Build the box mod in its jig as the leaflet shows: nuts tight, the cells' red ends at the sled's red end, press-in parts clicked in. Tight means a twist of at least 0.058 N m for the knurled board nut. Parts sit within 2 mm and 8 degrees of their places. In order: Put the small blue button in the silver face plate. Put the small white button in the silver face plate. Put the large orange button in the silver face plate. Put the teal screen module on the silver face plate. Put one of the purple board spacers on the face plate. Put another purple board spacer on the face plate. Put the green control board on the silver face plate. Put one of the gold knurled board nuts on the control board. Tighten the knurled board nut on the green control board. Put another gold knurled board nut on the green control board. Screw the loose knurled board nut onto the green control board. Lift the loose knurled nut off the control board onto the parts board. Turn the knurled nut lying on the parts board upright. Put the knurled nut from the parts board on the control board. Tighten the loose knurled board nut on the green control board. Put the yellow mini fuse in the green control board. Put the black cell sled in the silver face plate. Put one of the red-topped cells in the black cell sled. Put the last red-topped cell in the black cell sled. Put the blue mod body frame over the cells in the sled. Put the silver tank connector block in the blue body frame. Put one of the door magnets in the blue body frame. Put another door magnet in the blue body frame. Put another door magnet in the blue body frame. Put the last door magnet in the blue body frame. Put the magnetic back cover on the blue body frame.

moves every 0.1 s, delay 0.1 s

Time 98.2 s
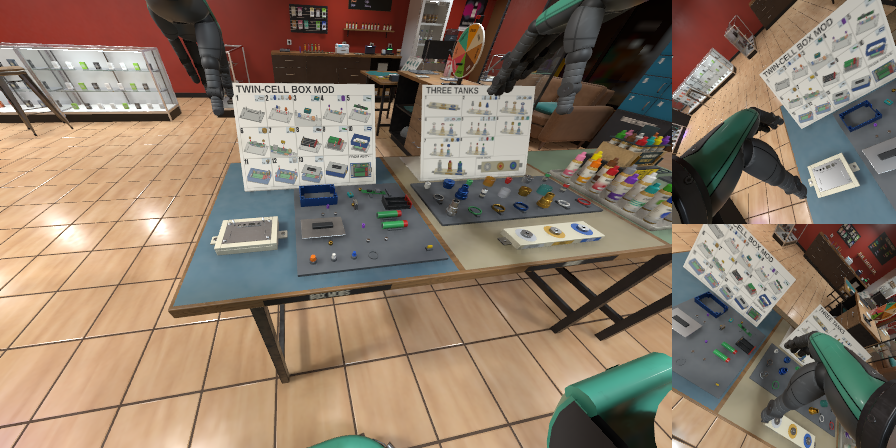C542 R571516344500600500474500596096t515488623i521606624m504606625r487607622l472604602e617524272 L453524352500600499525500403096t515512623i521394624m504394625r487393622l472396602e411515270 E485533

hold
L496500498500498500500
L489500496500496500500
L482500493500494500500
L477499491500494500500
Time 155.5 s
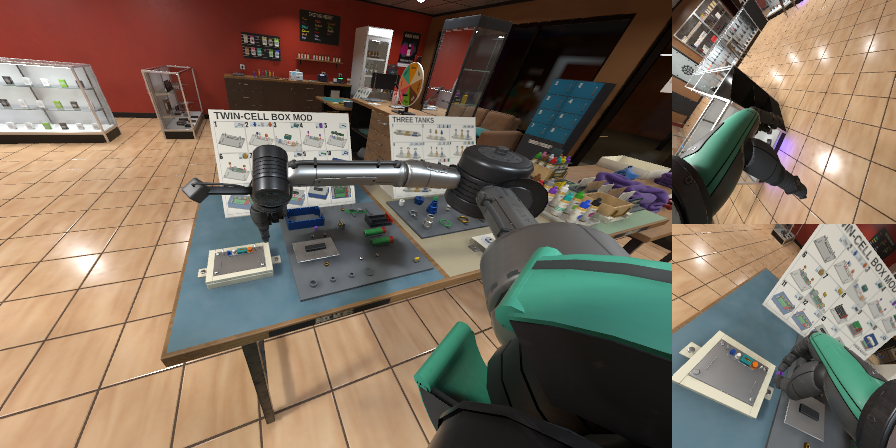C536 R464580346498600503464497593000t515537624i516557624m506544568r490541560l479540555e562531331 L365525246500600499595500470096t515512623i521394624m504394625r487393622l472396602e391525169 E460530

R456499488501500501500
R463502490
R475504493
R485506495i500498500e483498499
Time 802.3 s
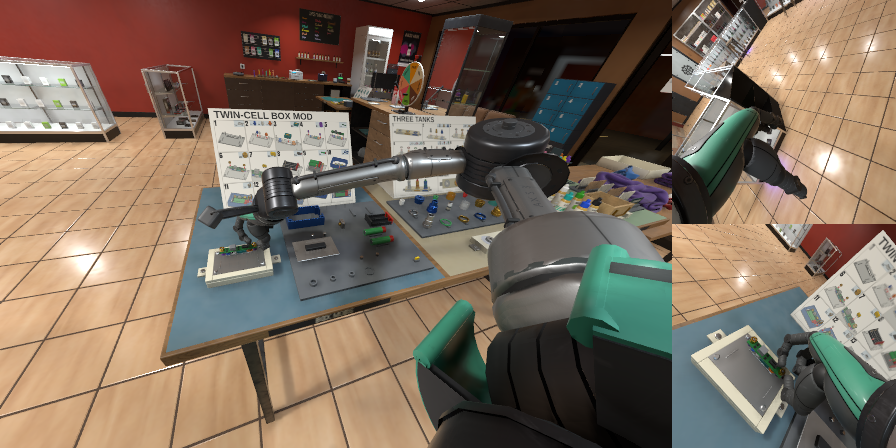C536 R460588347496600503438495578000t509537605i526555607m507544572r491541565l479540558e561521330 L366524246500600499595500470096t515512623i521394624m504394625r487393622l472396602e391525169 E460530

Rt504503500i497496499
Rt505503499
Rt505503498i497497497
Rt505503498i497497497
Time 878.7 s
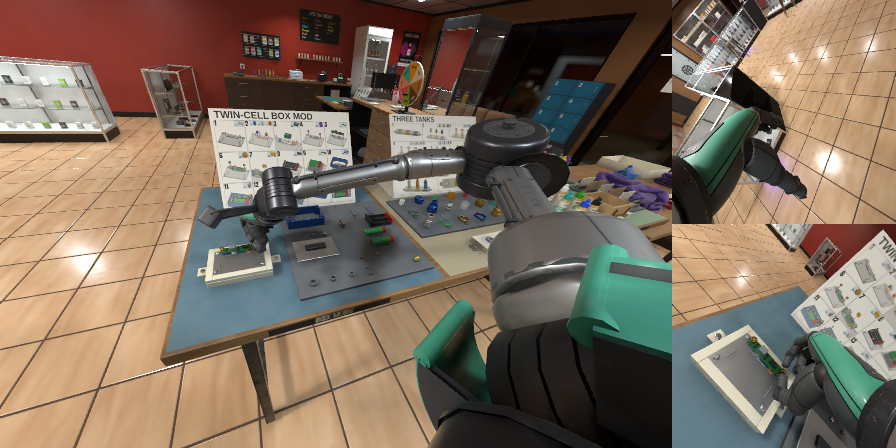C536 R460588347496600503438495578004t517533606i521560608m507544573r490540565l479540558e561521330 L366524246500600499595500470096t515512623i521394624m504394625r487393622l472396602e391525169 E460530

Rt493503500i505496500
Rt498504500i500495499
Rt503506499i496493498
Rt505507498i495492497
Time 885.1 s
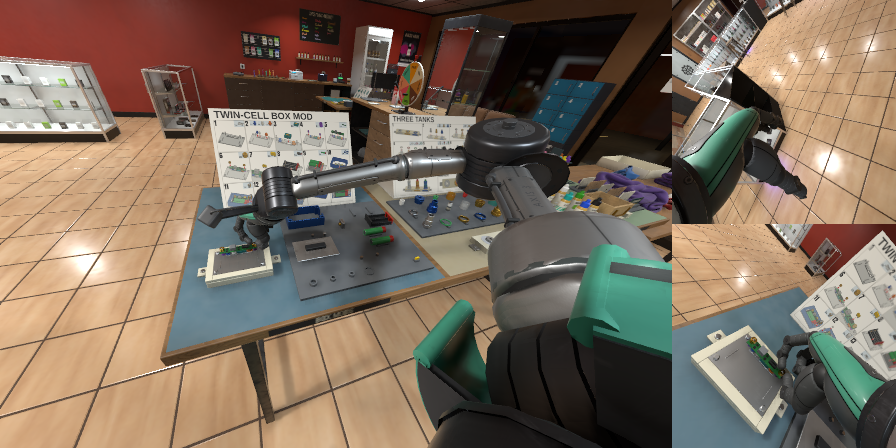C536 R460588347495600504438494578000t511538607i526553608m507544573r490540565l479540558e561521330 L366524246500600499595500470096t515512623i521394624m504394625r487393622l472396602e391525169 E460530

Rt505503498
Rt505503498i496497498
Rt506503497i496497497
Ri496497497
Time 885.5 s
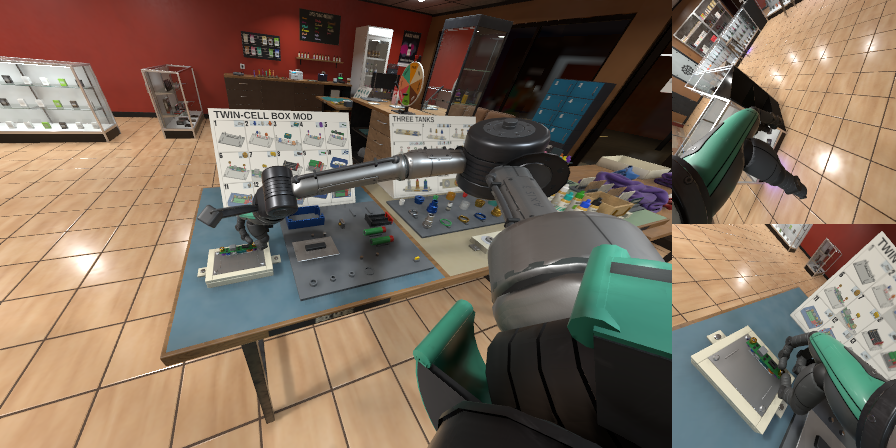C536 R460588347495600504438494578000t513537607i524554609m507544573r490540565l479540558e561521330 L365524246500600499595500470096t515512623i521394624m504394625r487393622l472396602e391525169 E460530

Rt506504497i497496497
hold
hold
Rt502499500i499500500
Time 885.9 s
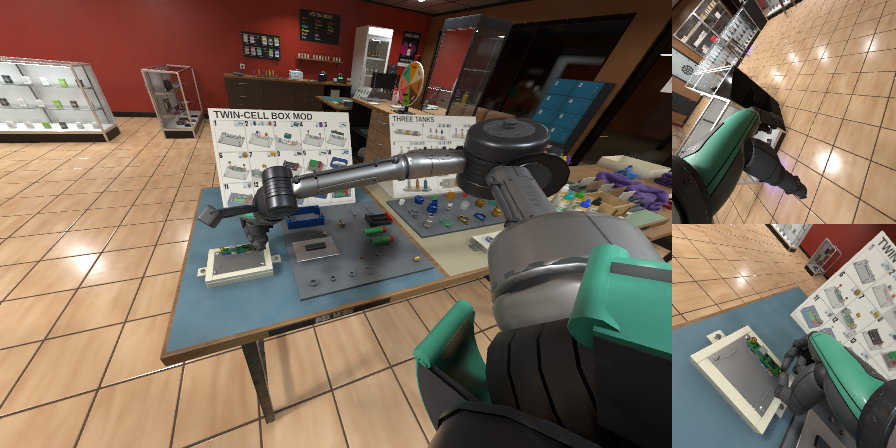C536 R460588347496600503438495578000t518536606i519555608m507544573r490540565l479540558e561521330 L366524246500600499595500470096t515512623i521394624m504394625r487393622l472396602e391525169 E460530

Rt503498500i499504500
Rt502497500i499505500
Rt498498500i501504500
Rt493499500i505501500
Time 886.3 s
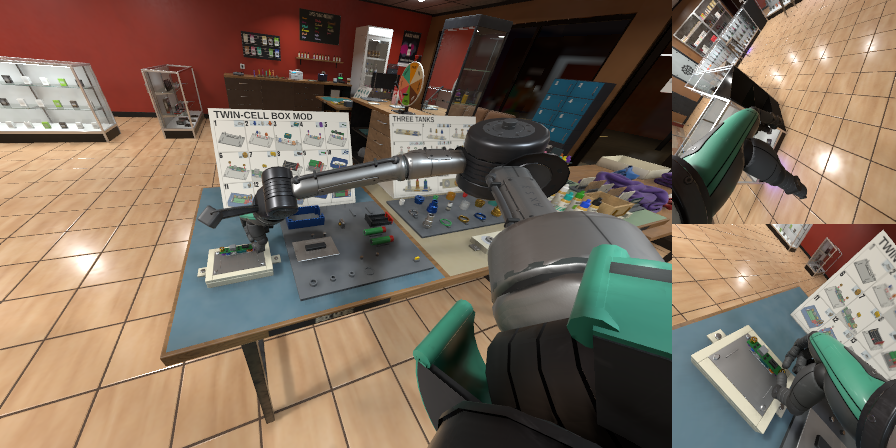C536 R460588347496600503438495578004t519533606i519560608m507544573r490540565l479540558e561521330 L366524246500600499595500470096t515512623i521394624m504394625r487393622l472396602e391525169 E460530

Rt490501500i508497500
Rt491502500i508496500
Rt495503500i503496500
Rt501505500i499495499
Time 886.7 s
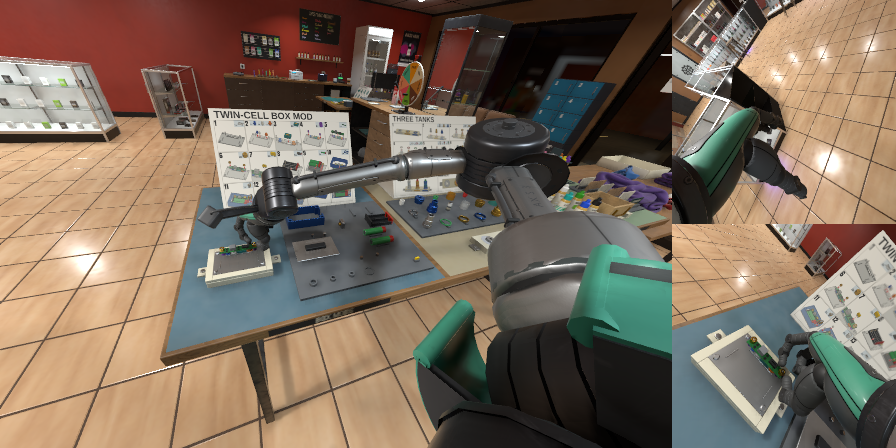C536 R460588347496600503438495578000t509535606i527556608m507544573r490540565l479540558e561521330 L366524246500600499595500470096t515512623i521394624m504394625r487393622l472396602e391525169 E460530

Rt504506499i496493498
Rt505505499i496494498
Rt504503499
Rt505503498
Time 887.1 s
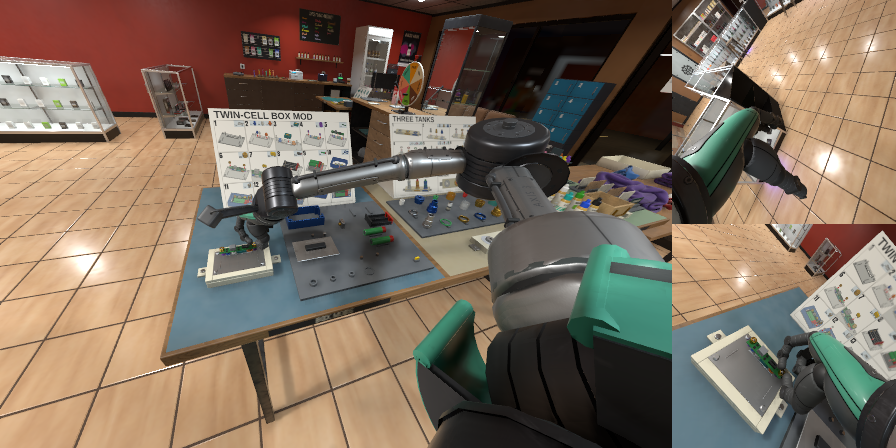C536 R460588347495600504438494578000t511538607i525553609m507544573r490540565l479540558e561521330 L366524246500600499595500470096t515512623i521394624m504394625r487393622l472396602e391525169 E460530

Ri497496498
Rt505503497
Rt505504497i496497497
Rt506504497
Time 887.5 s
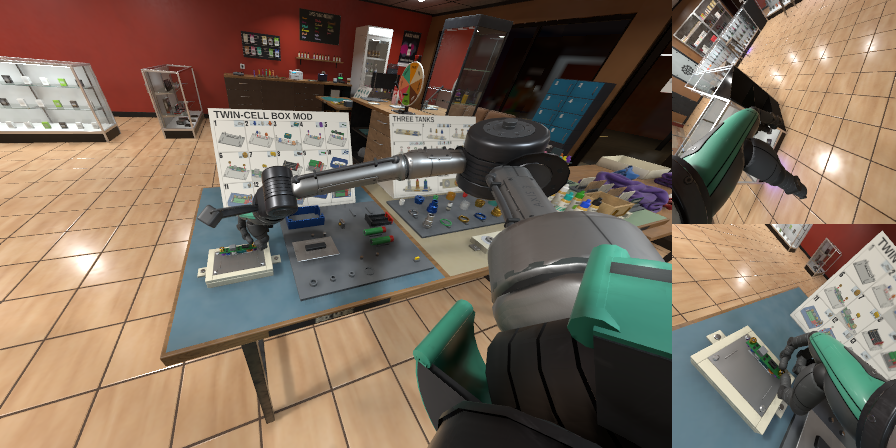C536 R460588347496600503438494578000t514536607i523554609m507544573r490540565l479540558e561521330 L366524246500600499595500470096t515512623i521394624m504394625r487393622l472396602e391525169 E460530

Ri497496497
Rt505504498
Rt503500500i499500500
Rt503499500i500502500
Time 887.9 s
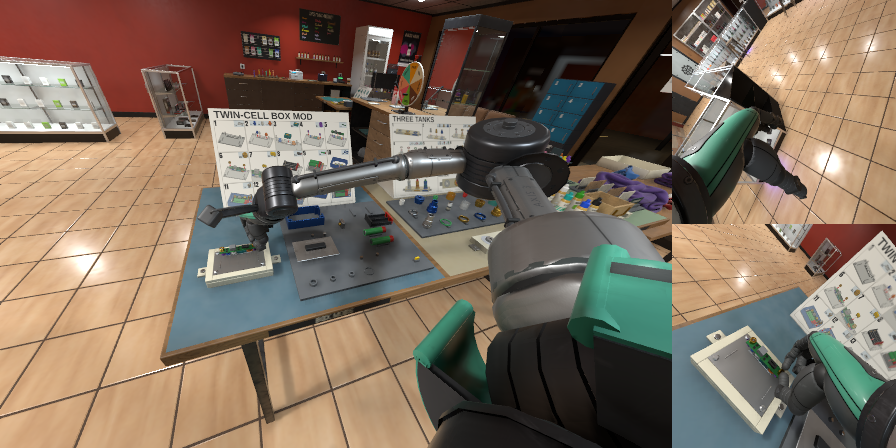C536 R460588347496600504438494578000t518536606i519555608m507544573r490540565l479540558e561521330 L366524246500600499595500470096t515512623i521394624m504394625r487393622l472396602e391525169 E460530

Rt502497500i499505500
Rt500497500i500504500
Rt496498500i504502500
Rt492500500i508499500
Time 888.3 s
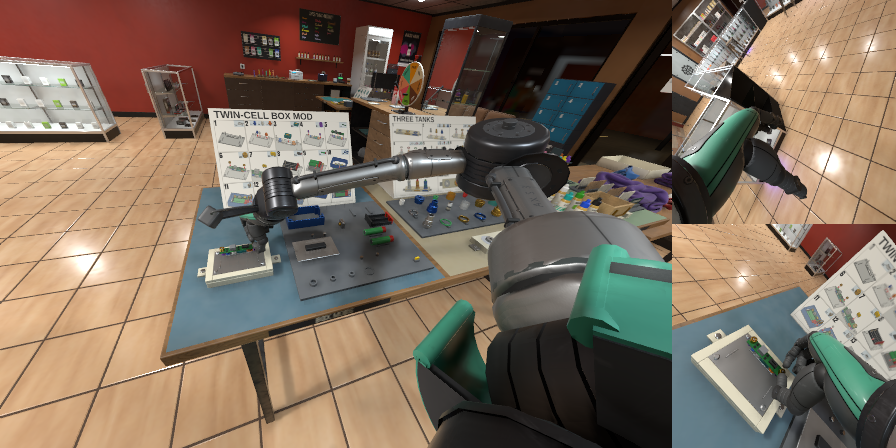C536 R460588347496600503438495578004t518533606i519559608m507544573r490540565l479540558e561521330 L365524246500600499595500470096t515512623i521394624m504394625r487393622l472396602e391525169 E460530

Rt490502500i509497500
Rt493503500i505496500
Rt498504499i500495499
Rt503506499i497494498
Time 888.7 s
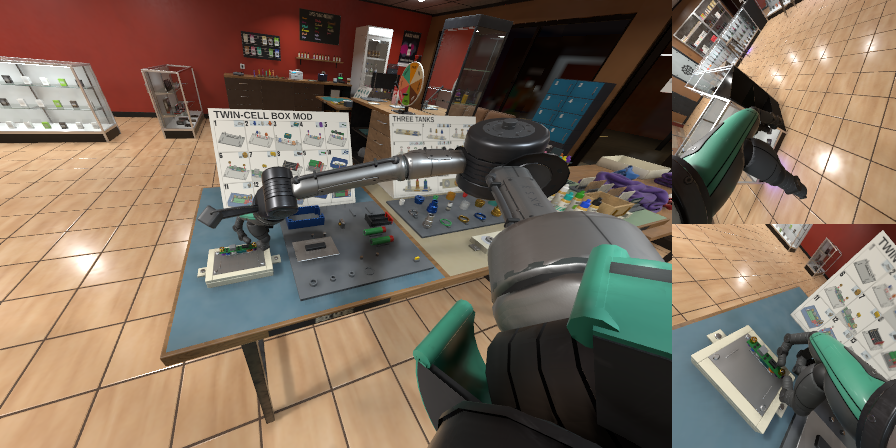C536 R460588347496600503438495578000t509535606i528556608m507544573r490540565l479540558e561521330 L366524246500600499595500470096t515512623i521394624m504394625r487393622l472396602e391525169 E460530

Rt505507499i496493498
Rt505504500i497496499
Rt504503499
Rt505503498i497497498
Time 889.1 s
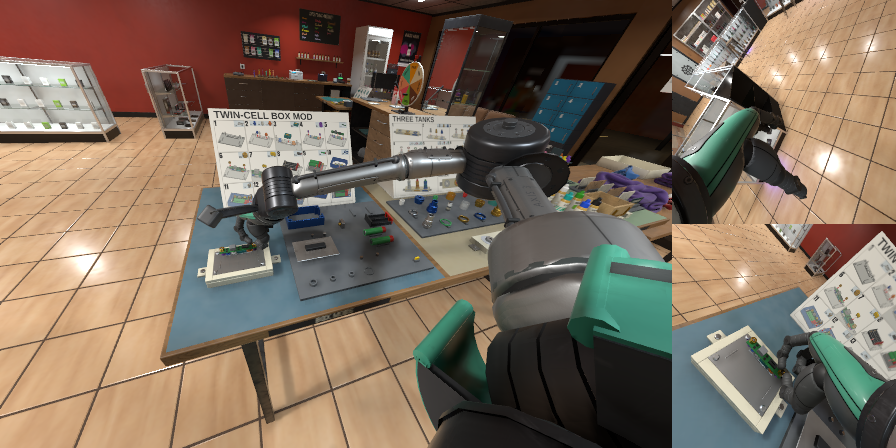C536 R460588347495600504438494578000t512538607i525553608m507544573r490540565l479540558e561521330 L366524246500600499595500470096t515512623i521394624m504394625r487393622l472396602e391525169 E460530

Rt505503498i496496498
Rt506503498i496497498
Ri496496497
Rt506504497i497496497
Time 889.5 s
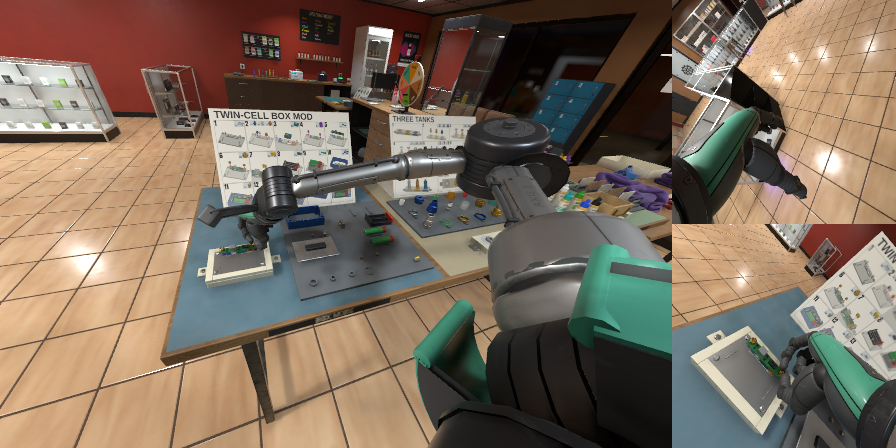C536 R460588347495600504438494578000t514536607i522555609m507544573r490540565l479540558e561521330 L366524246500600499595500470096t515512623i521394624m504394625r487393622l472396602e391525169 E460530

hold
Rt504505498
Rt502499500i500501500
Rt502498500i499504500
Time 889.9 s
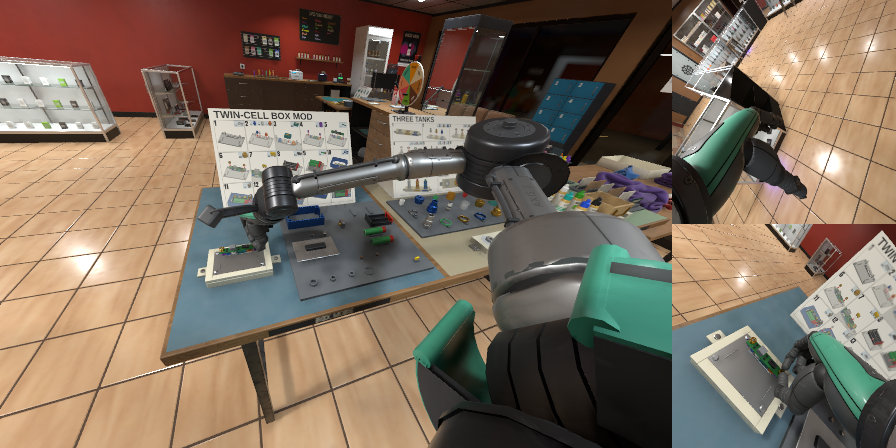C536 R460588347496600504438494578000t518536606i519555608m507544573r490540565l479540558e561521330 L366524246500600499595500470096t515512623i521394624m504394625r487393622l472396602e391525169 E460530

Rt501497500i499505500
Rt498498500i502503500
Rt493499500i506500500
Rt490501500i509497500
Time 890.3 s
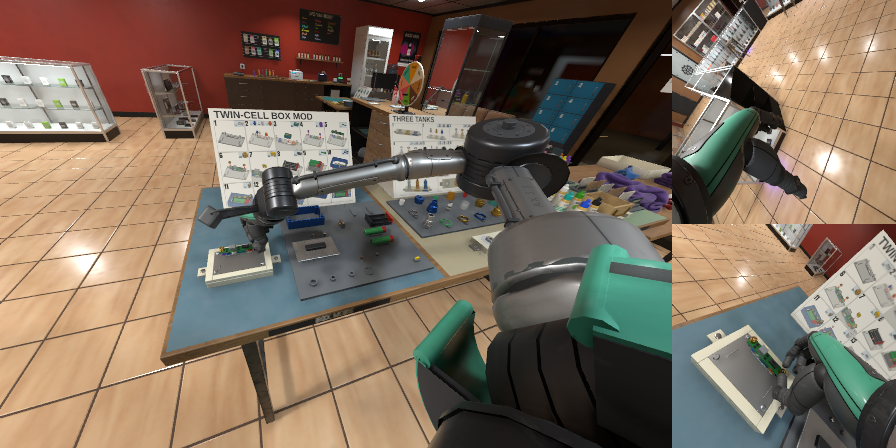C536 R460588347496600503438495578004t518533606i519560608m507544573r490540565l479540558e561521330 L366524246500600499595500470096t515512623i521394624m504394625r487393622l472396602e391525169 E460530

Rt491502500
Rt496503499i502496499
Rt501505499i498494499
Rt505507499i496493498
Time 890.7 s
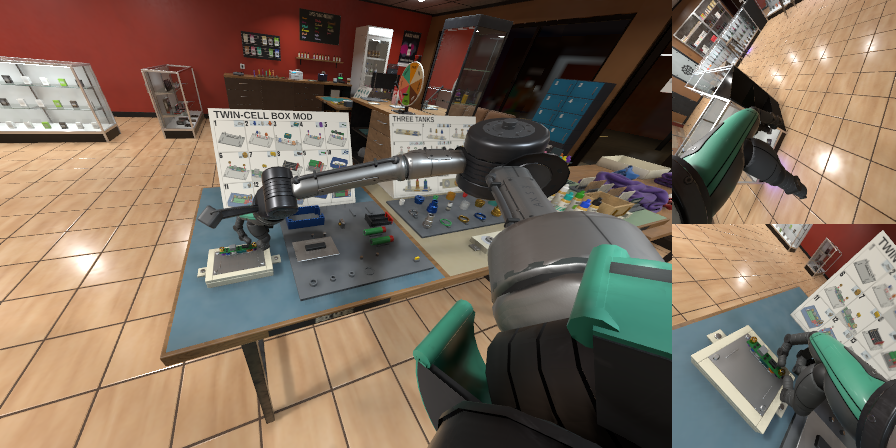C536 R460588347496600503438495578000t509536606i527556608m507544573r490540565l479540558e561521330 L365524246500600499595500470096t515512623i521394624m504394625r487393622l472396602e391525169 E460530

Rt505505500
hold
Rt505503499i497496498
Rt505503498
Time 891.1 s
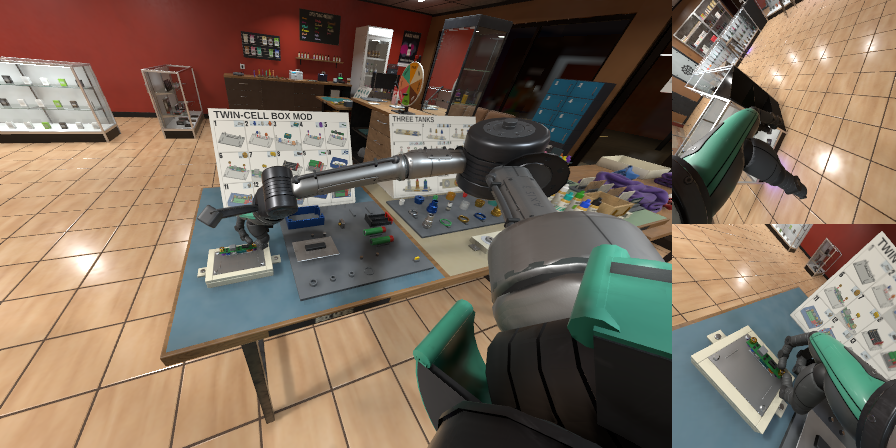C536 R460588347495600504438494578000t512538607i525554609m507544573r490540565l479540558e561521330 L366524246500600499595500470096t515512623i521394624m504394625r487393622l472396602e391525169 E460530

Rt505503498i496496497
Rt505503498
Rt506504497i497496497
Ri498496497
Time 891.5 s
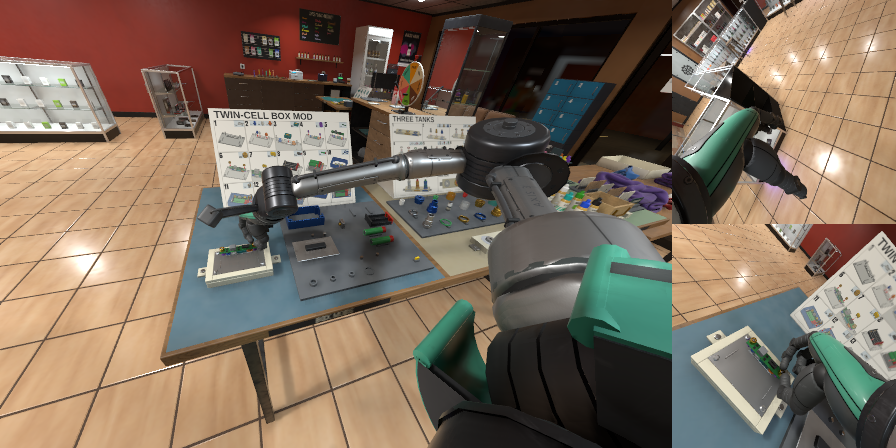C536 R460588347495600504438494578000t515536607i521555609m507544573r490540565l479540558e561521330 L366524246500600499595500470096t515512623i521394624m504394625r487393622l472396602e391525169 E460530

Rt506504498
Rt503499500i499500500
Rt503498500i499503500
Rt502497500i499505500
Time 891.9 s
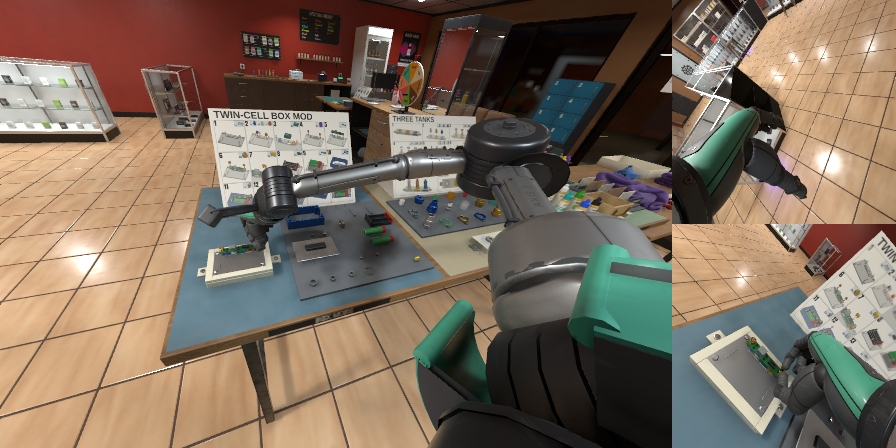C536 R460588347495600504438494578000t519535606i519555608m507544573r490540565l479540558e561521330 L365524246500600499595500470096t515512623i521394624m504394625r487393622l472396602e391525169 E460530

Rt499498500i500504500
R500499500t494499500i504501500
Rt491501500i508498500
Rt490502500i508497500
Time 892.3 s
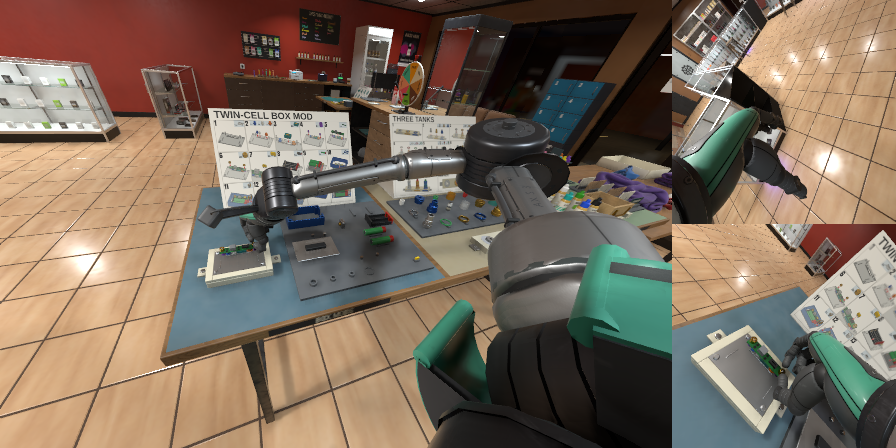C536 R460588347496600503438495578004t516533606i521559608m507544573r490540565l479540558e561521330 L366524246500600499595500470096t515512623i521394624m504394625r487393622l472396602e391525169 E460530

Rt494503500i504496500
Rt499504499i500495499
Rt504506499i497493498
Rt505506499i496493498
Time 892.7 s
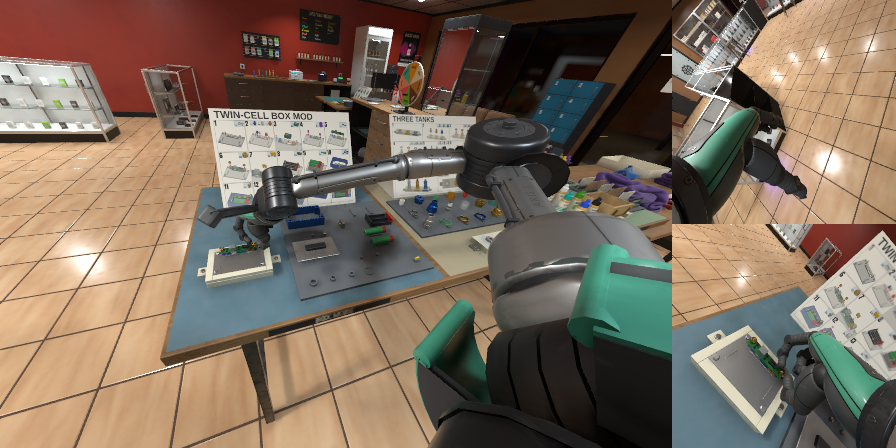C536 R460588347496600503438495578000t509537606i526554608m507544573r490540565l479540558e561521330 L366524246500600499595500470096t515512623i521394624m504394625r487393622l472396602e391525169 E460530

Rt504503500i497496499
Rt505503499
Rt505503498i497497497
Rt506503497
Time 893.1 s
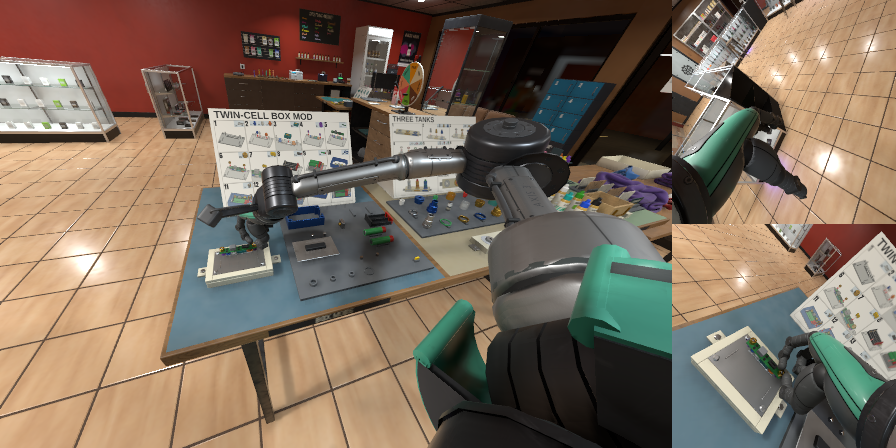C536 R460588347495600504438494578000t512537607i524554609m507544573r490540565l479540558e561521330 L365524246500600499595500470096t515512623i521394624m504394625r487393622l472396602e391525169 E460530

Ri497497497
Rt506504497i497496497
hold
Rt504505498
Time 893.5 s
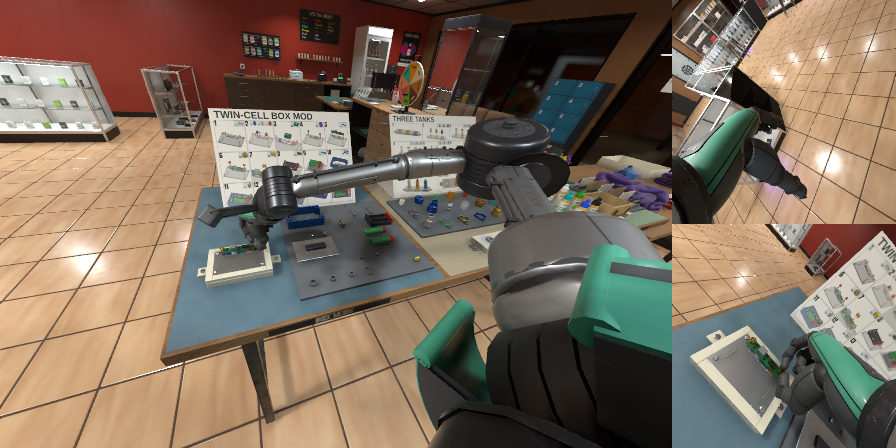C536 R460588347496600503438495578000t517536606i520555608m507544573r490540565l479540558e561521330 L366524246500600499595500470096t515512623i521394624m504394625r487393622l472396602e391525169 E460530

hold
Rt502499500i499502500
Rt503497500i499504500
Rt501497500i499504500
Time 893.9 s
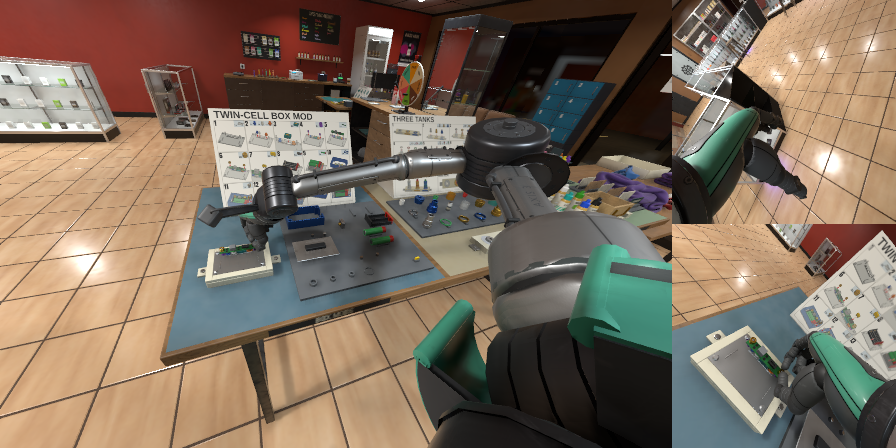C536 R460588347496600503438495578000t519536606i519556608m507544573r490540565l479540558e561521330 L366524246500600499595500470096t515512623i521394624m504394625r487393622l472396602e391525169 E460530

Rt497498500i503503500
Rt492500500i507500500
Rt490501500i509497500
Rt492502500i505496500
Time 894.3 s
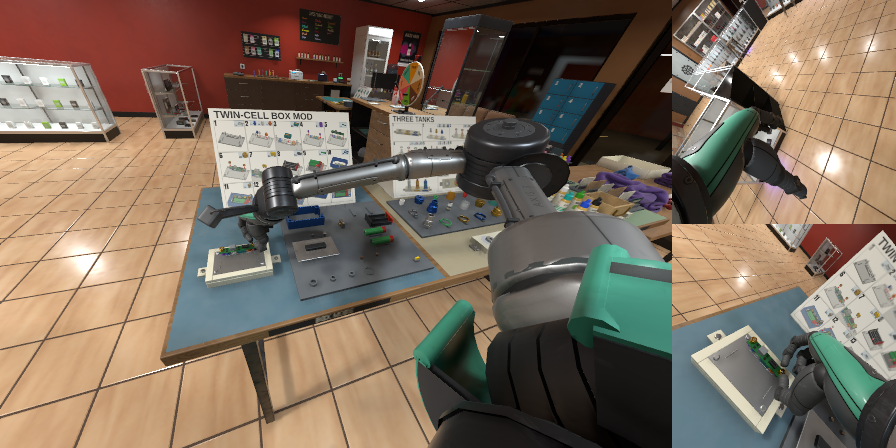C536 R460588347496600503438495578003t513534606i525558608m507544573r490540565l479540558e561521330 L366524246500600499595500470096t515512623i521394624m504394625r487393622l472396602e391525169 E460530

Rt497503499i501495499
Rt502506499i497494498
Rt505507499i496493498
Rt505504500
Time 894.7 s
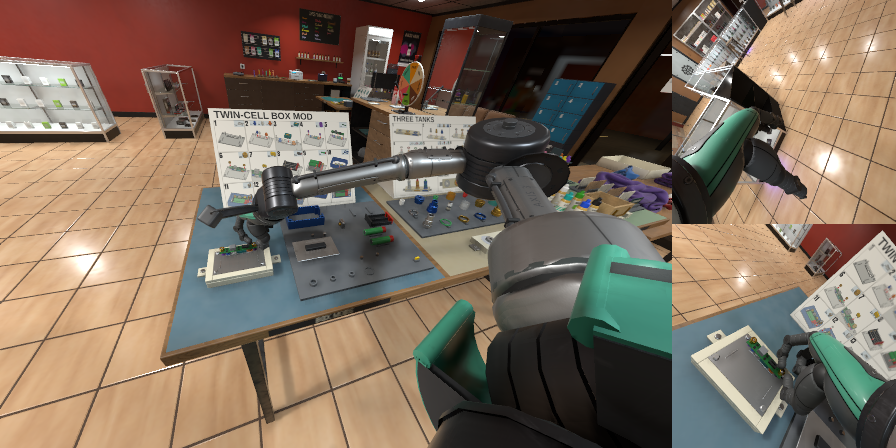C536 R460588347496600504438494578000t510538606i526553608m507544573r490540565l479540558e561521330 L366524246500600499595500470096t515512623i521394624m504394625r487393622l472396602e391525169 E460530

Ri497496498
Rt505503498i497497498
Rt505503498
Rt505503497i496497497
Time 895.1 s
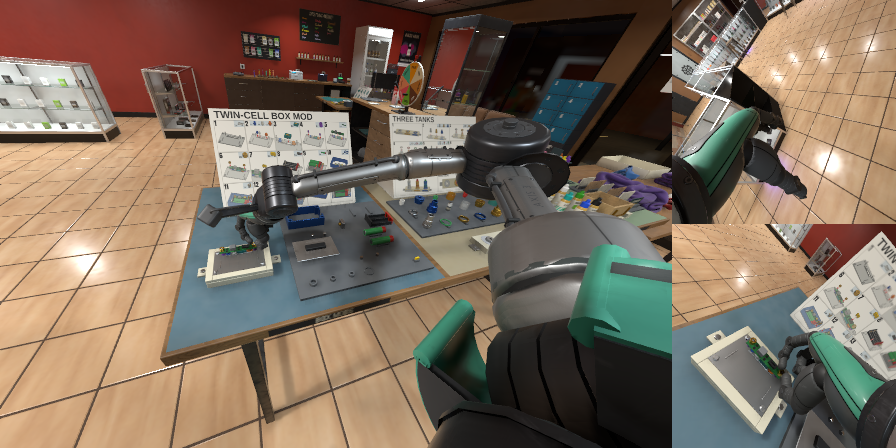C536 R460588347495600504438494578000t513537607i524554609m507544573r490540565l479540558e561521330 L365524246500600499595500470096t515512623i521394624m504394625r487393622l472396602e391525169 E460530

Rt505504497
Rt506504497i497496497
hold
Rt504505498i499495498
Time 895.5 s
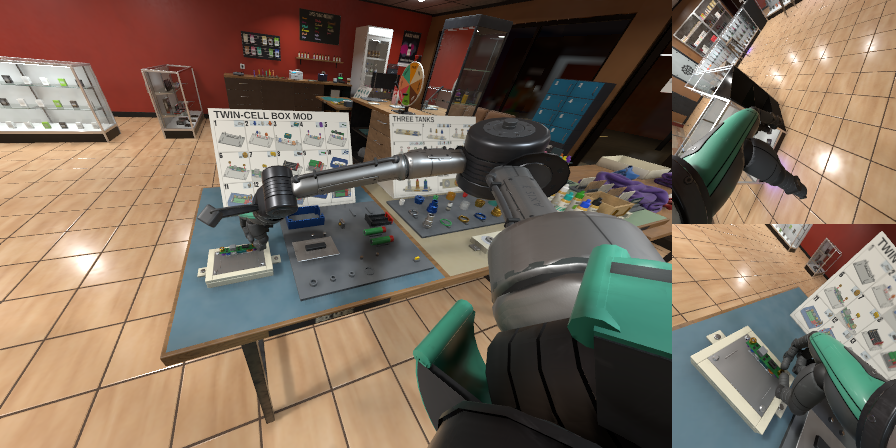C536 R460588347496600504438494578000t517536606i520555608m507544573r490540565l479540558e561521330 L366524246500600499595500470096t515512623i521394624m504394625r487393622l472396602e391525169 E460530

Rt502499500i499500500
Rt502498500i499504500
Rt502497500
Rt498498500i501504500
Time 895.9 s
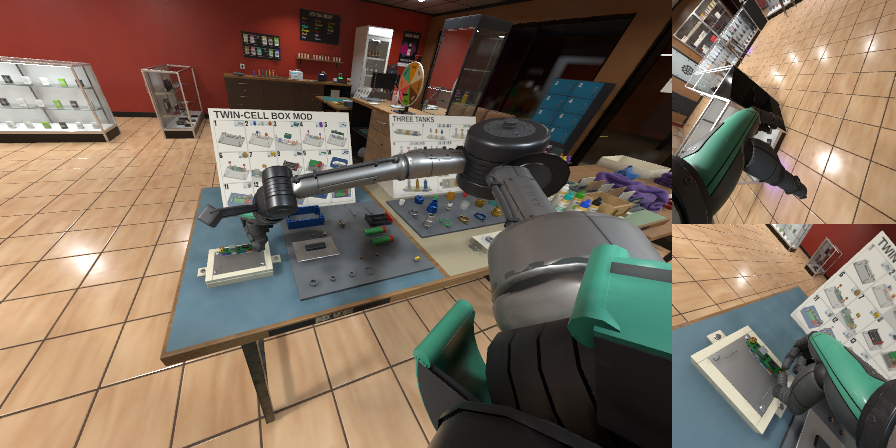C536 R460588347496600503438495578002t520534606i518558608m507544573r490540565l479540558e561521330 L365524246500600499595500470096t515512623i521394624m504394625r487393622l472396602e391525169 E460530

Rt493499500i505501500
Rt490501500i508498500
Rt491502500i508497500
Rt495503500i503496500
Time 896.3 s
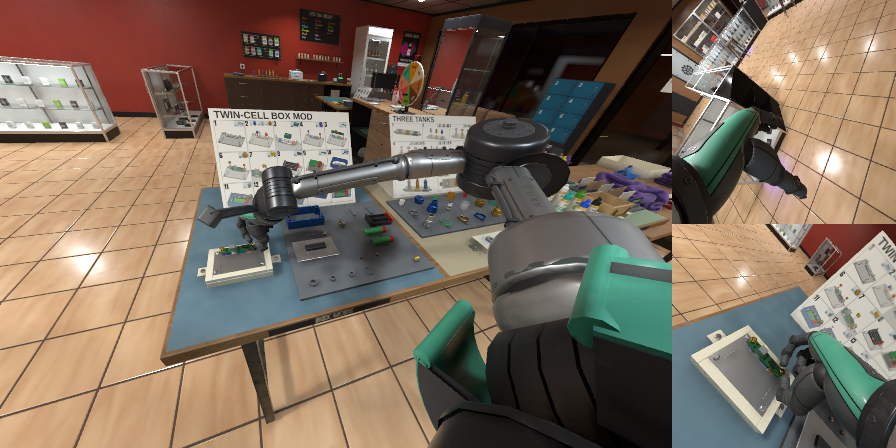C536 R460588347496600503438495578002t510534606i526558608m507544573r490540565l479540558e561521330 L365524246500600499595500470096t515512623i521394624m504394625r487393622l472396602e391525169 E460530

Rt500505499i499494499
Rt504506499i496493498
Rt505505499
hold
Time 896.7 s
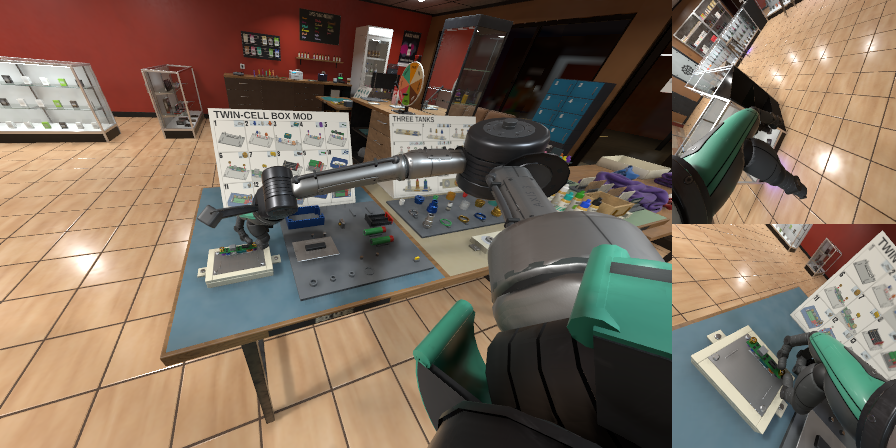C536 R460588347496600504438494578000t510538606i525553608m507544573r490540565l479540558e561521330 L366524246500600499595500470096t515512623i521394624m504394625r487393622l472396602e391525169 E460530

Rt505503499i497496498
Rt505503498i497496497
Rt505503498i496497497
Rt506503497
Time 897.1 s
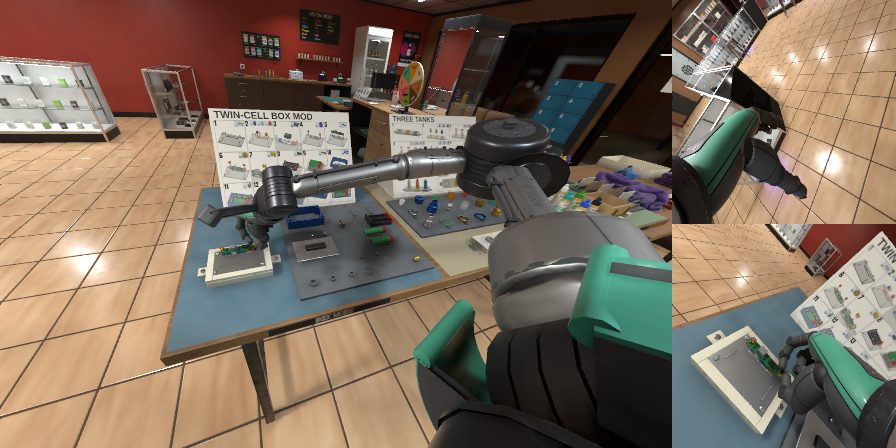C536 R460588347496600503438494578000t513537607i523554609m507544573r490540565l479540558e561521330 L365524246500600499595500470096t515512623i521394624m504394625r487393622l472396602e391525169 E460530

Ri497496497
Rt506504498i498496498
hold
Rt503500500i499500500
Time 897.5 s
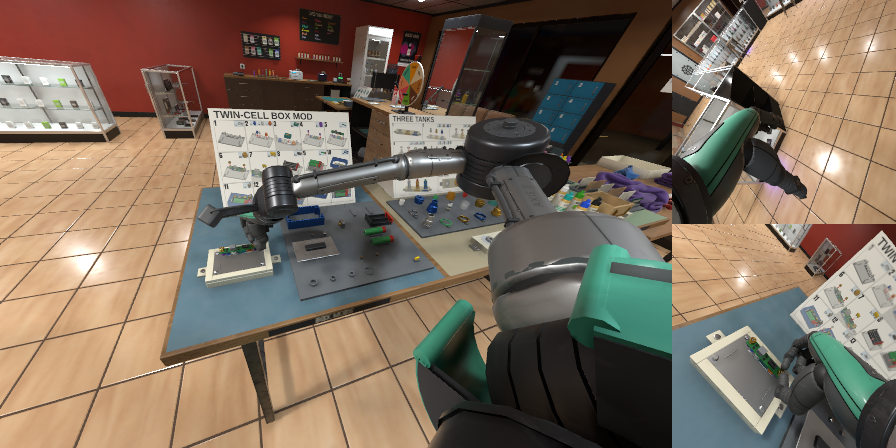C536 R460588347496600503438495578000t518536606i519555608m507544573r490540565l479540558e561521330 L366524246500600499595500470096t515512623i521394624m504394625r487393622l472396602e391525169 E460530

Rt502498500i499502500
Rt502497499i499505499
Rt500497500i500504500
Rt495499500i503502500
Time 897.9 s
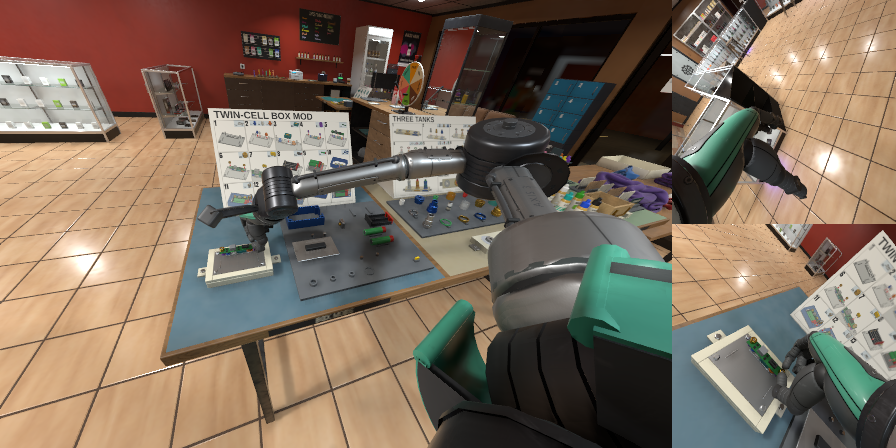C536 R460588347496600503438495578003t520534606i518558608m507544573r490540565l479540558e561521330 L365524246500600499595500470096t515512623i521394624m504394625r487393622l472396602e391525169 E460530

Rt491500500i507499500
Rt490502500i509497500
Rt493502500i505496500
Rt498504500i501495500
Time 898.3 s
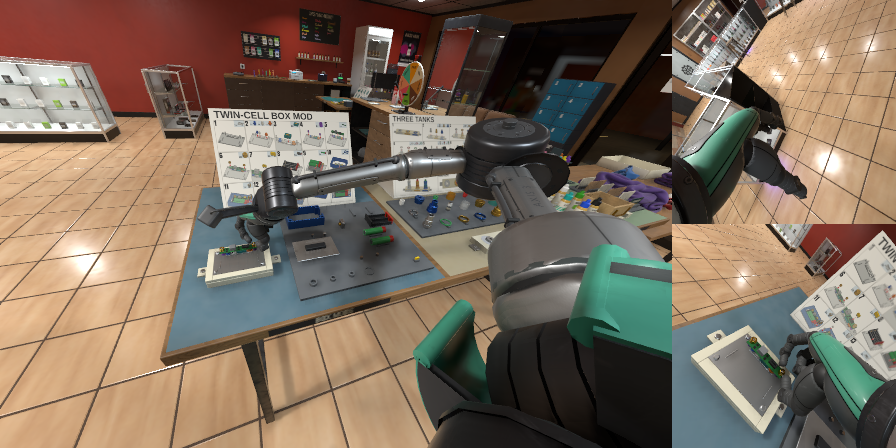C536 R460588347496600503438495578001t509535606i527557608m507544573r490540565l479540558e561521330 L365524246500600499595500470096t515512623i521394624m504394625r487393622l472396602e391525169 E460530

Rt503506499i497494498
Rt505507499i496493498
Rt505504499
Ri497496498
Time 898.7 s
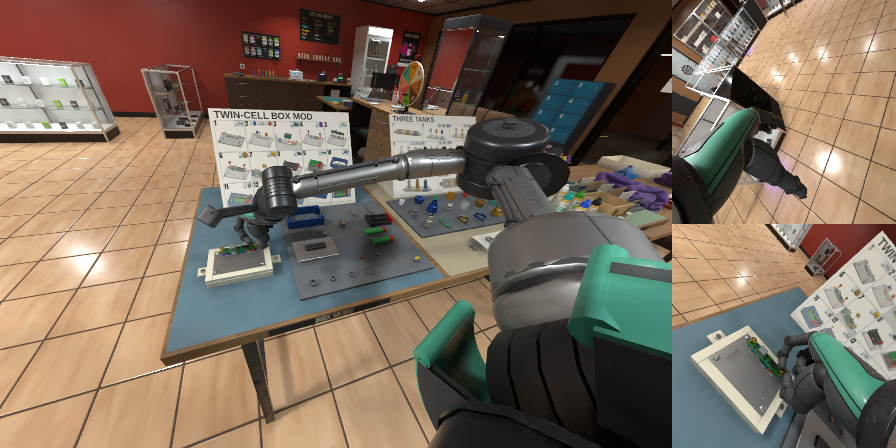C536 R460588347495600504438494578000t511538607i525553608m507544573r490540565l479540558e561521330 L366524246500600499595500470096t515512623i521394624m504394625r487393622l472396602e391525169 E460530

Rt505503498
Ri497497497
Rt505503497i496497497
Rt505504497
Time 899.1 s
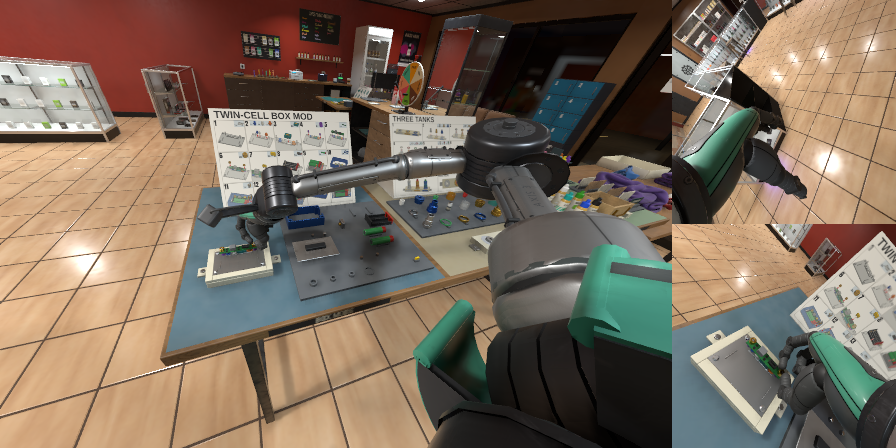C536 R460588347496600503438495578000t514537607i523554608m507544573r490540565l479540558e561521330 L366524246500600499595500470096t515512623i521394624m504394625r487393622l472396602e391525169 E460530

Rt506504498i497496498
hold
hold
Rt502499500i499501500
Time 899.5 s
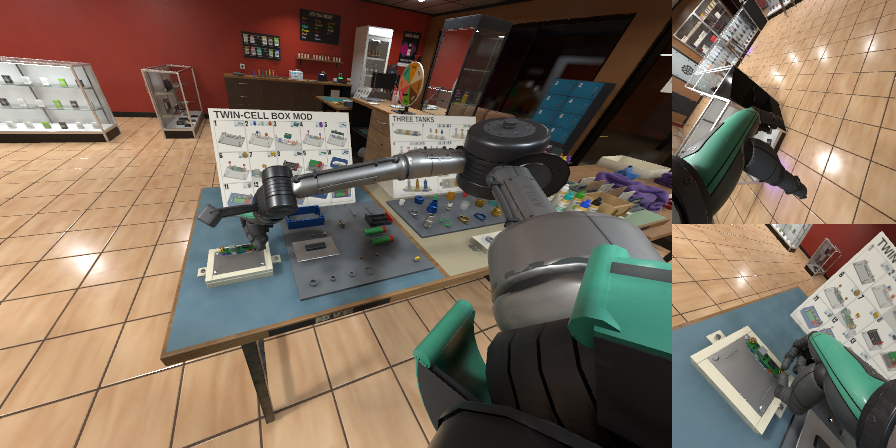C536 R460588347496600504438494578000t518536607i519555609m507544573r490540565l479540558e561521330 L366524246500600499595500470096t515512623i521394624m504394625r487393622l472396602e391525169 E460530

Rt502498499i499504499
Rt501497499
Rt498498500i502503500
Rt493499500i506500500
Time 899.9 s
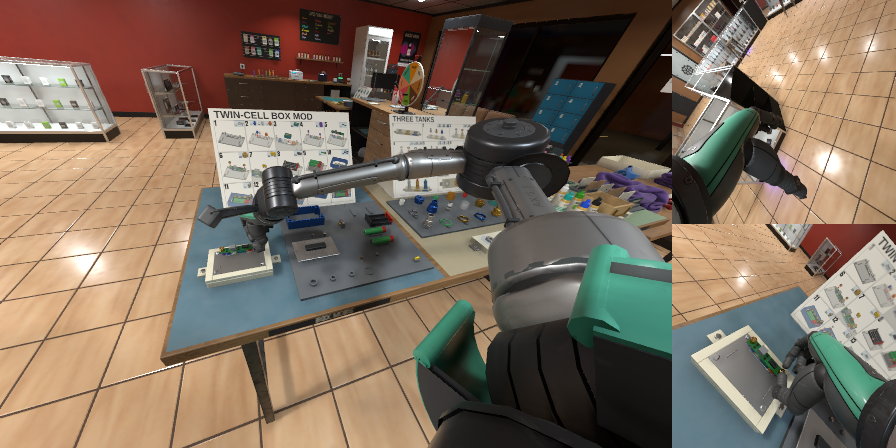C536 R460588347496600503438495578003t520534606i518559608m507544573r490540565l479540558e561521330 L365524246500600499595500470096t515512623i521394624m504394625r487393622l472396602e391525169 E460530

Rt490501500i509498500
Rt491502500i507497500
Rt496503500i502496500
Rt501505499i498494499
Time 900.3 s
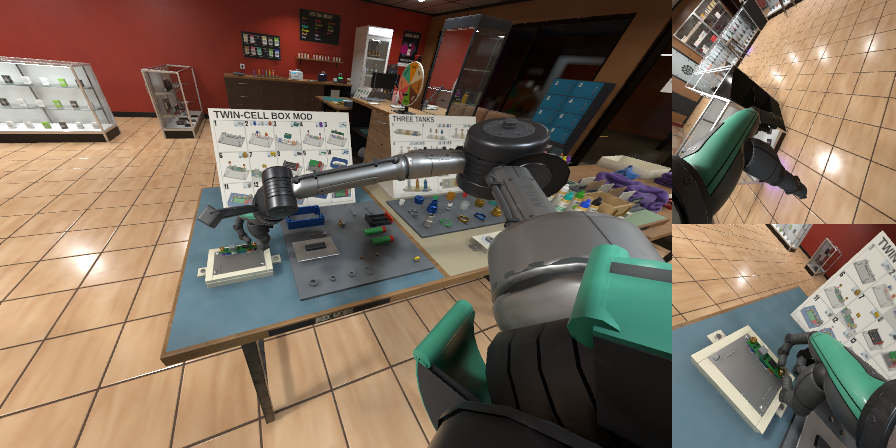C536 R460588347496600503438495578001t509535606i527557608m507544573r490540565l479540558e561521330 L365524246500600499595500470096t515512623i521394624m504394625r487393622l472396602e391525169 E460530

Rt505507499i496493498
Rt505505499
Ri497496498
Rt505503499
